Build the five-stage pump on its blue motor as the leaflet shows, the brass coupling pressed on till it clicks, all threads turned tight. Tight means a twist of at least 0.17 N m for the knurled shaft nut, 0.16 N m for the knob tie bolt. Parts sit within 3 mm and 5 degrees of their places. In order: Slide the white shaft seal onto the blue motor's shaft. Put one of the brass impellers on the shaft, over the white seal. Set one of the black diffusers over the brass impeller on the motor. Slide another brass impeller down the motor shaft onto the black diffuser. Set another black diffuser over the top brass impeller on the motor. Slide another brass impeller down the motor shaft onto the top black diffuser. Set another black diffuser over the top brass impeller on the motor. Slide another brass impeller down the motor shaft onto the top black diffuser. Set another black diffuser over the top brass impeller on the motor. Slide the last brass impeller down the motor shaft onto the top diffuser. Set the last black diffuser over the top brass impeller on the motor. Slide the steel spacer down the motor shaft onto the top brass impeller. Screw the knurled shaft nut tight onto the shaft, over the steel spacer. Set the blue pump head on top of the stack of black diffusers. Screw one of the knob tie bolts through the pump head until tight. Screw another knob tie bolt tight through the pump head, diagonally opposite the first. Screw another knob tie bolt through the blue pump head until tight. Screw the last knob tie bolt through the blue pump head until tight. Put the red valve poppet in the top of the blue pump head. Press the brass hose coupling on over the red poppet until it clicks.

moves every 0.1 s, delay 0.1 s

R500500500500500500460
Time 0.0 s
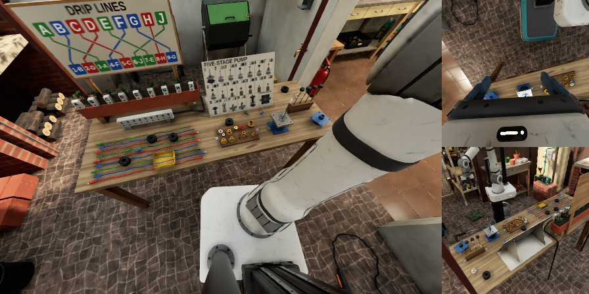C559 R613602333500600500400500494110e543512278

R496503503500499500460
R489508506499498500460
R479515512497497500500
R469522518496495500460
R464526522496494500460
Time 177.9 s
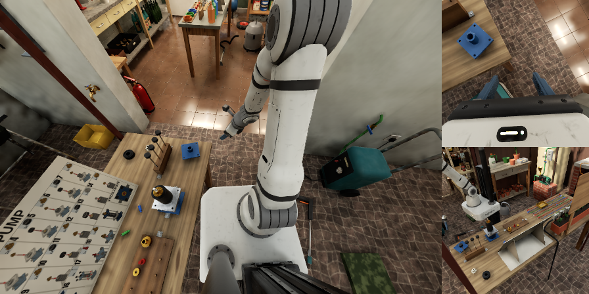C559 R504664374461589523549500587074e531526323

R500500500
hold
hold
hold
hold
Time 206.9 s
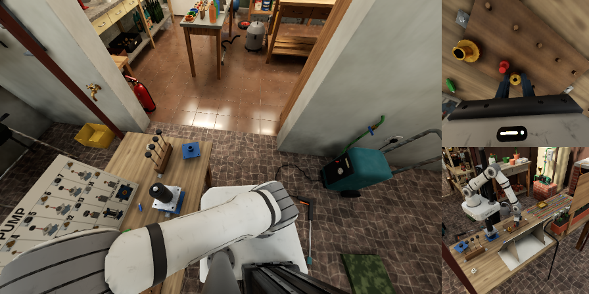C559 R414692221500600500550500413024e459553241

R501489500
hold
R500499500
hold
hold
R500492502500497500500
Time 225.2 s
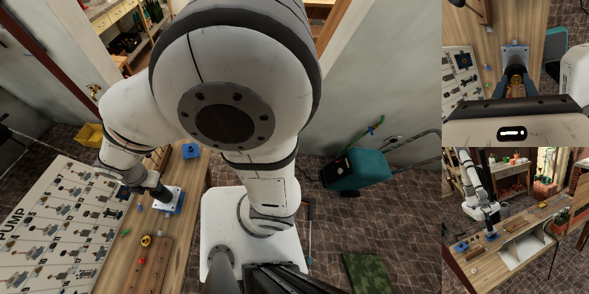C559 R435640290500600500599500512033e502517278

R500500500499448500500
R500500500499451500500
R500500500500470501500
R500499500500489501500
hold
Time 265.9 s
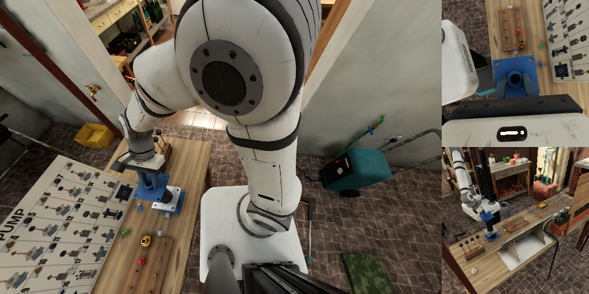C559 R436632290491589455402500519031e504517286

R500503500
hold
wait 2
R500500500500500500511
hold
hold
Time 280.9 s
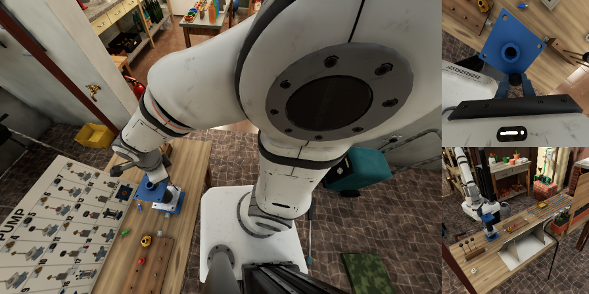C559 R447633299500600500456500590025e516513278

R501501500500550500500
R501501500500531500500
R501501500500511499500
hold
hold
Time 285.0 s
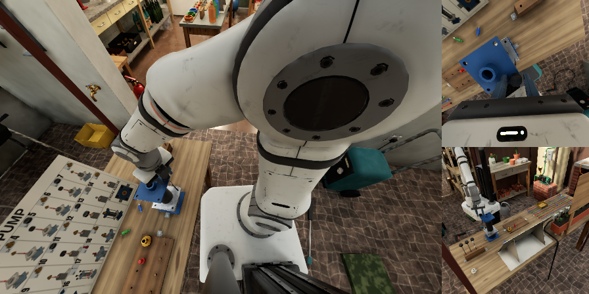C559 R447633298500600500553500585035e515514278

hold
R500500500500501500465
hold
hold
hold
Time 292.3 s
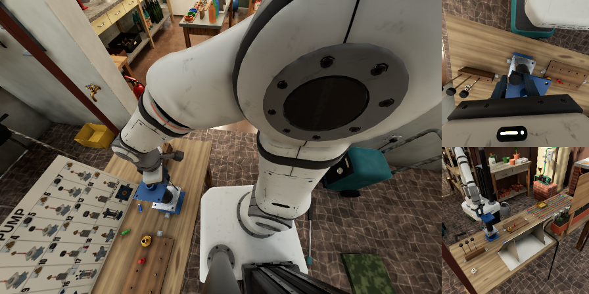C559 R447633299500600500540500409035e515514278

R500500500500445500500
R500500500500445500500
R500500500500444500500
R500499500500444500500
R500499500500445500500
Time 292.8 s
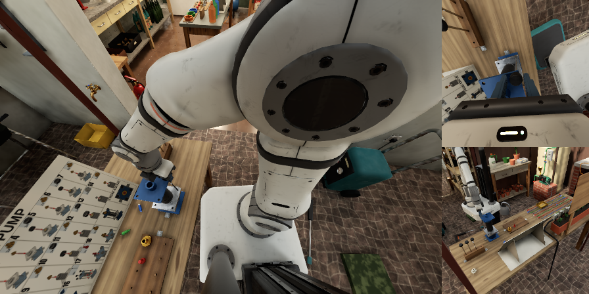C559 R447633299500600500599500489035e515514278

R500500500500445500500
R500500500499445500500
R500500500499445500500
R500500500500457500500
R501500500500479500500
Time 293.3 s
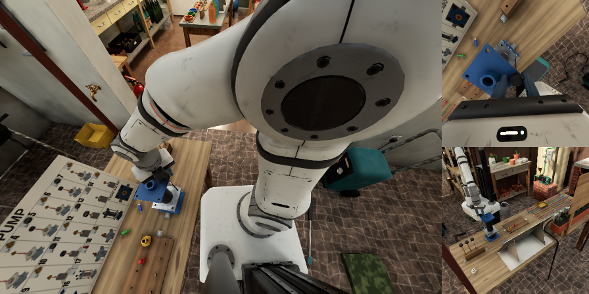C559 R447633299500600500562500579035e515514278

hold
hold
hold
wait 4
R500501500500500500465
hold
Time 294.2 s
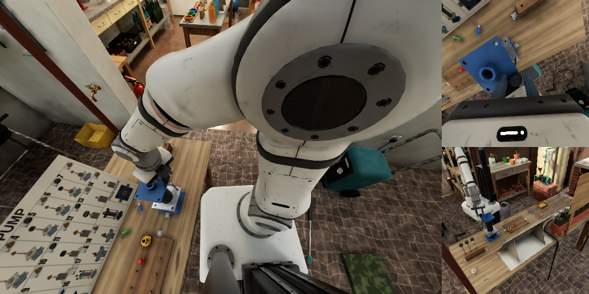C559 R447633299500600500553500584035e515514278

R500500500
hold
hold
hold
R500499500500512500500
R500499500500534500500
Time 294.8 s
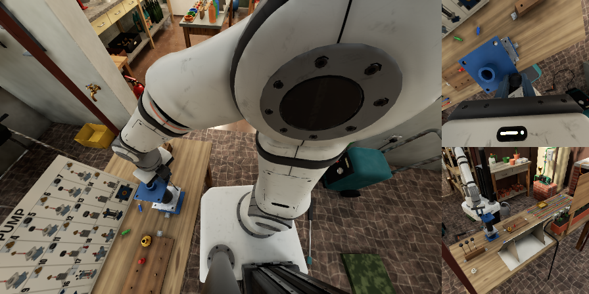C559 R447633299500600500555500583025e515514278

R500499500501550500500
R500499500501555500500
R499499500500555500500
R499499499500555500500
R499499499501556500500
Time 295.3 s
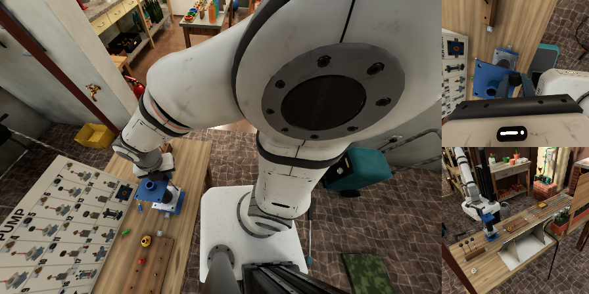C559 R447633299500600500600500505025e515514278

R499499499500556499500
R499499499500555499500
R499499500500555500500
R499499500500555500500
R499499500500556500500
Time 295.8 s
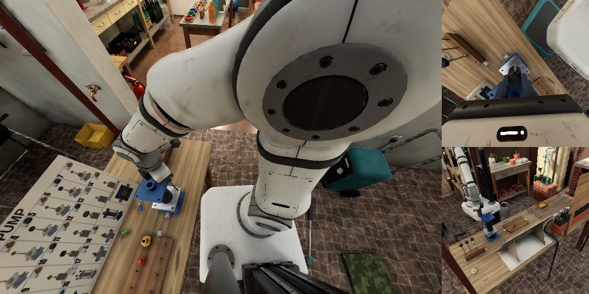C559 R447633299500600500563500422025e515514278

R499499500500556500500
R498499500500555500500
R498499500500555500500
R498499500500555500500
R499499500500555500500
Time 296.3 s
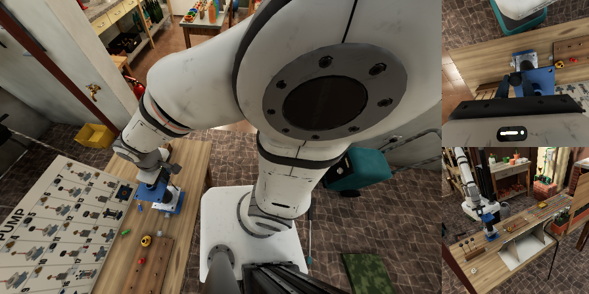C559 R447633298500600500455500411025e515514278

R499499500500556500500
R499499500500556500500
R499499501500555499500
R499499501500555499500
R499499501500556500500
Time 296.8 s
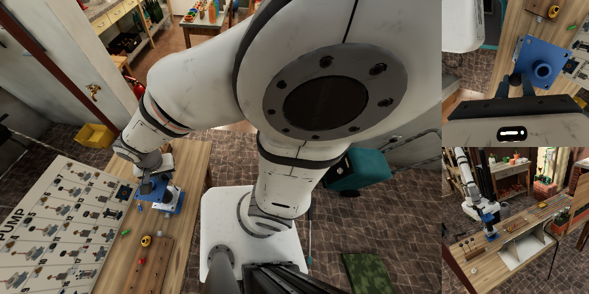C559 R447633298500600500400500494025e515514278

R499499501500556500500
R499499501500555499500
R499499501500555499500
R499499501500555499500
R500499500500555499500
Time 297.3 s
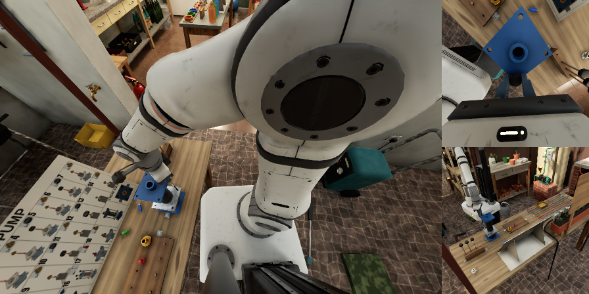C559 R447633299500600500445500584025e515514278

R500499500500556499500
R500499500500543500500
R500499500500521500500
hold
hold
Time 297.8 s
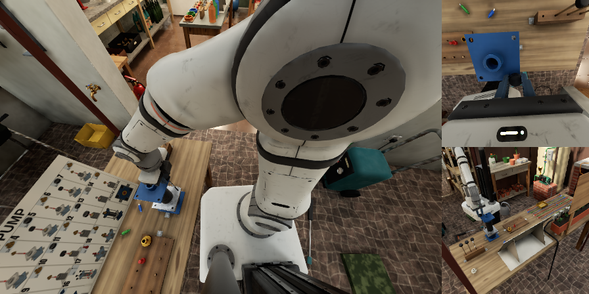C559 R447633299500600500513500599025e515514278

hold
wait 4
R499499500500500500510
hold
hold
hold
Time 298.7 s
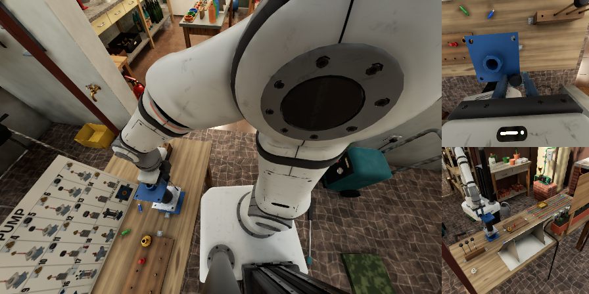C559 R447633299500600500513500599035e515514278

R501499500500487500500
R501500500500465500500
R500500500500450500500
R500500500500446500500
R500500500500445500500
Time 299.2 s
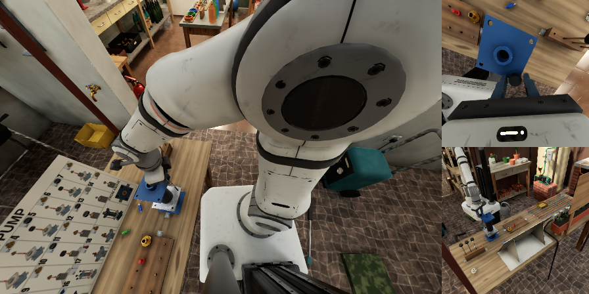C559 R447633299500600500459500591035e515514278

R500500500500444500500
R500500500500444500500
R500500500500445500500
R500499500500445500500
R500499500499445500500
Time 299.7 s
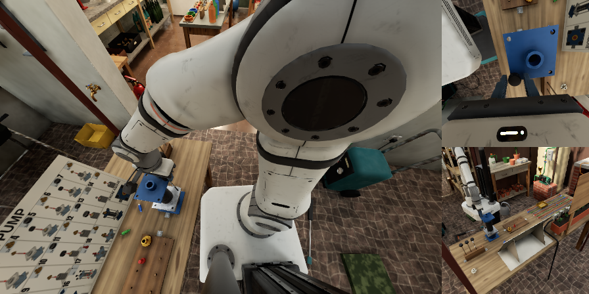C559 R447633299500600500400500500035e515514278

R500500500499445500500
R500500500500444500500
R500500500500444500500
R501500500500445500500
R500500500500445500500
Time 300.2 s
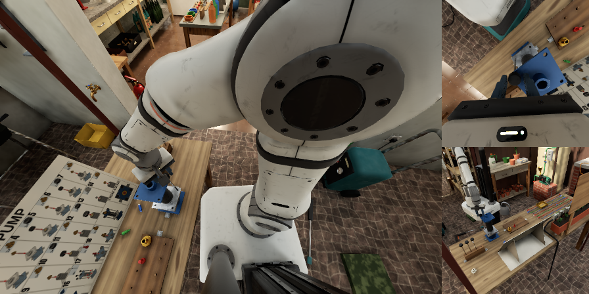C559 R447633299500600500441500419035e515514278

R500500500500445500500
R500500500500445500500
R500500500500444500500
R500500500500444500500
R500500500500445500500
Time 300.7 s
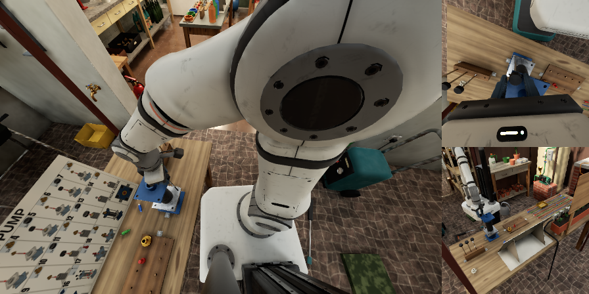C559 R447633298500600500550500413035e515514278

R500499500500445500500
R500499500500445500500
R500500500499445500500
R500500500499444500500
R500500500500444501500
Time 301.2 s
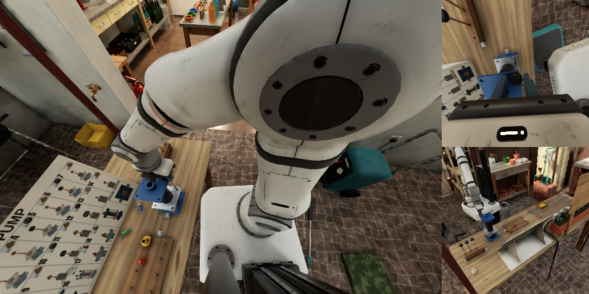C559 R447633298500600500600500499035e515514278

R500500500500445501500
R501500500500445500500
R500500500500445500500
R500500500500457500500
R500499500500479500500
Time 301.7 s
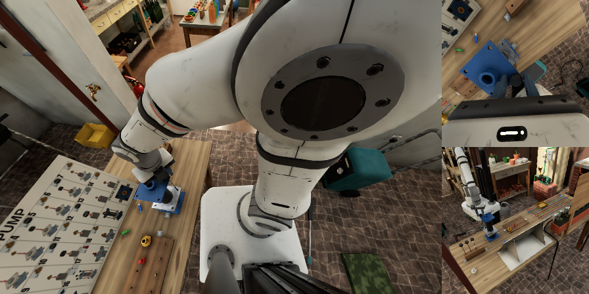C559 R447633298500600500557500582035e515514278

hold
R500500500
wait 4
R500501500
hold
hold
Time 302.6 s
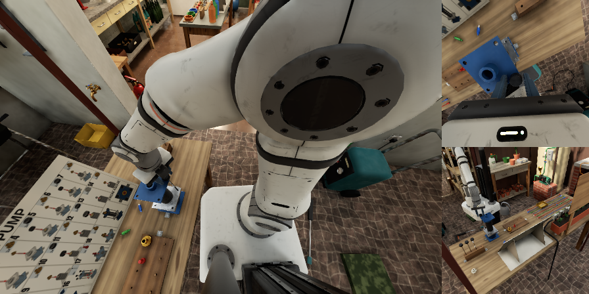C559 R447633298500600500553500585035e515514278

hold
R500499500500500500465
hold
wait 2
R500500500
hold
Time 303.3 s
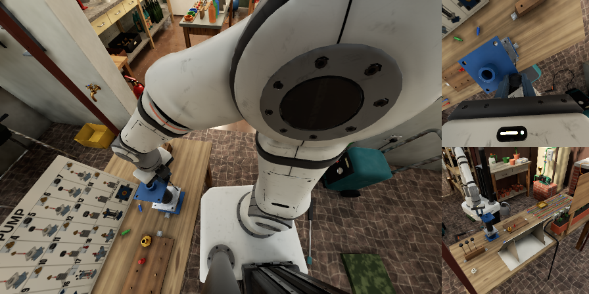C559 R447633299500600500553500585025e515514278

R500500500500512500500
R500500500500534500500
R500500500500550500500
R500500499500555500500
R500500499500556500500
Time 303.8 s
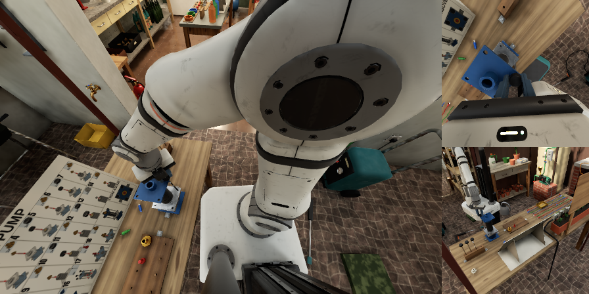C559 R447633299500600500589500545025e515514278

R499500499500555500500
R499500499500555500500
R499500499500556500500
R499500499500556500500
R499500499500555500500
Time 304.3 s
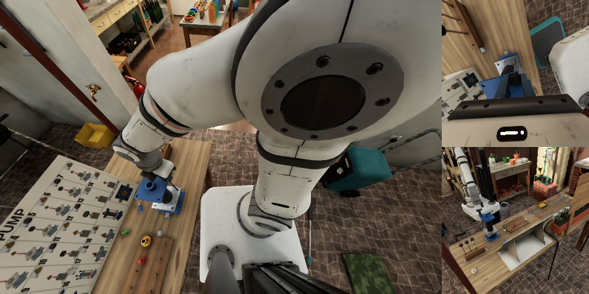C559 R447633299500600500583500445025e515514278

R498500499500555499500
R498500500500555499500
R498500500500556500500
R498500500500556500500
R498500500500555500500
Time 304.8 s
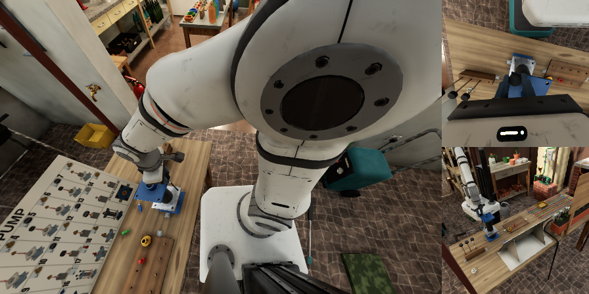C559 R447633299500600500494500400025e515514278

R498500500501555500500
R498500501501556500500
R498500501501556500500
R498500501501555500500
R498500501501555500500
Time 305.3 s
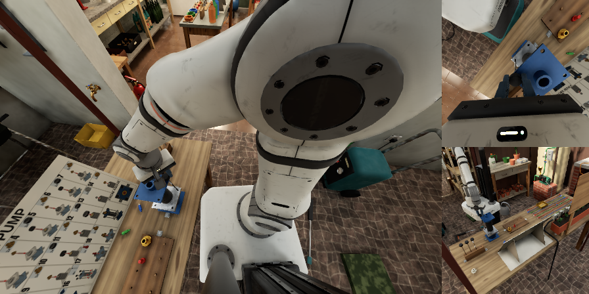C559 R447633298500600499411500455025e515514278

R499500501501555499500
R499500501501555499500
R499500501501555499500
R499500501500556499500
R500500501500556499500
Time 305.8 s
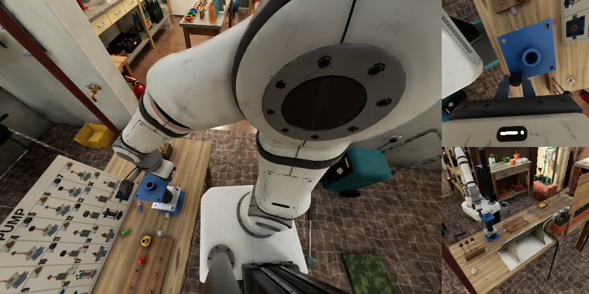C559 R447633298500600500416500554025e515514278

R500500501500555499500
R500500501500555499500
R500500501500556499500
R500500501500543499500
R500500500500521500500
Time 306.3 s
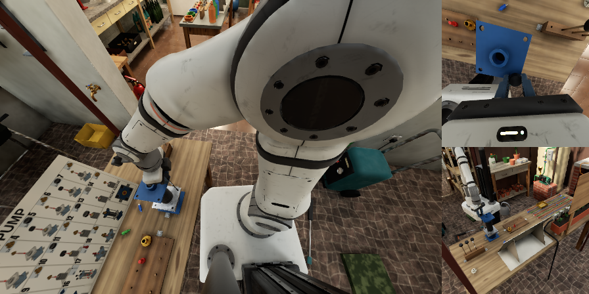C559 R447633299500600500502500600025e515514278

hold
hold
R500500500500500500510
hold
hold
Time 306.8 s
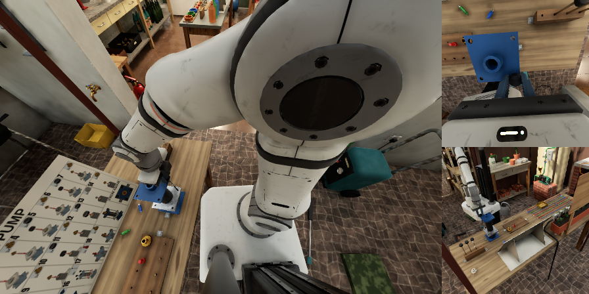C559 R447633299500600500513500599032e515514278

hold
R500500500500496500500
R500500500500477500500
R500500500500457500500
R500500500500448500500
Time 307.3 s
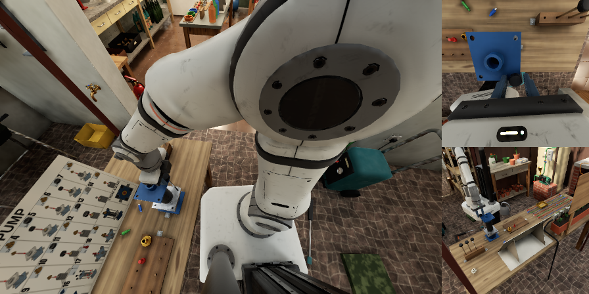C559 R447633299500600500489500599035e515514278

R500500500499447500500
R500500500499446500500
R500500500500446500500
R500499500500446500500
R500499500500447500500
